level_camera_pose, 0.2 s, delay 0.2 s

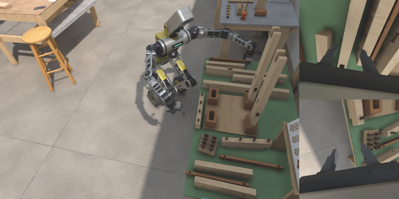R 94 1220 930, 41 91 0, 89 -40 -22, 59. L 746 1307 1504, -1 100 -1, -29 -1 -96, 59. Base. Camera 1459, -7 74 66, 100 10 0
R523805483541591500589460478059 L687827626499600499471499404059 B500500500

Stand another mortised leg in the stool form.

L687830627500600500470500405059
